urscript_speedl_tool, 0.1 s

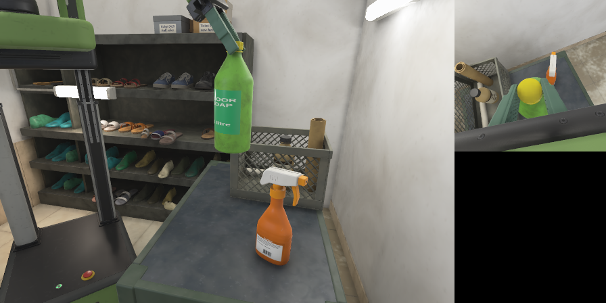R 18 -39 592, 54 81 -21, -36 0 -93, 37. Camera 425, 0 33 94, 100 -1 0

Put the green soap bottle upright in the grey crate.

speedl(in_tool([0.027, -0.138, 0.020, 0.11, 0.00, -0.16]), a=5)
rq_move(254)
